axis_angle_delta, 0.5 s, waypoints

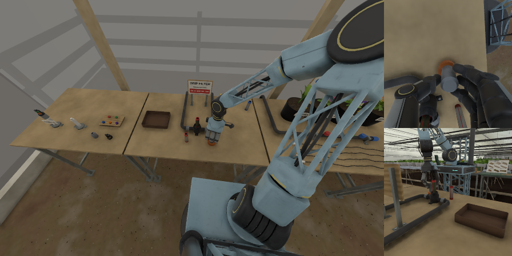R 491 131 81, -9 2 -100, -97 24 9, 32, tips 0 -27 176, 30 18 177, 0 29 180, -30 16 177. Camera 12 213 817, 58 8 -81, 13 -99 0

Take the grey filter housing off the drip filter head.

position: 0.0 0.0 0.0; gripper: 3.9; thumb: 0.0 -0.4 0.0; index: 0.0 0.5 0.0; middle: 0.0 0.5 0.0; ring: 0.0 0.5 0.0
